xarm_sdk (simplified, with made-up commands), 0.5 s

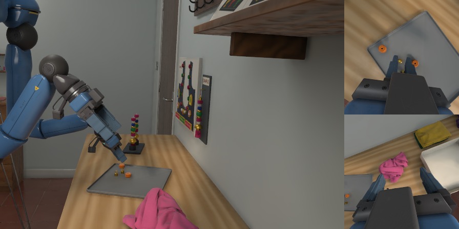R 536 -230 316, 70 0 -71, 0 -100 0, 94. L 475 287 76, 45 36 -82, 62 -79 0, 21. Camera 720 -1113 515, -2 99 -16, 100 3 5
right.set_servo_cartesian([535.6, -230.0, 315.6, -179.9, -44.8, -0.1])
right.set_gripper_position(850)
left.set_servo_cartesian([475.1, 287.5, 76.2, -179.8, -35.0, 37.8])
left.set_gripper_position(193)

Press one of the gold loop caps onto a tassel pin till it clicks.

right.set_servo_cartesian([535.7, -230.1, 315.6, -179.9, -44.8, -0.1])
left.set_servo_cartesian([484.6, 294.2, 42.6, -179.7, -35.0, 41.8])
